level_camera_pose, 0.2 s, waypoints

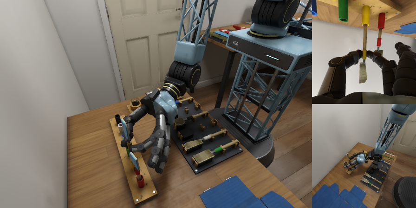R -83 355 266, -60 35 -72, 76 -1 -65, 6, tips 0 -15 175, 30 95 176, 0 15 177, -30 95 176. Camera 495, -3 64 77, 100 4 0
R479589317440535428576499435006t500500500i500500500m500500500r500500500

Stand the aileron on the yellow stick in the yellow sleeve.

R479594317440535428576499435000t500518492m500471484r500501500
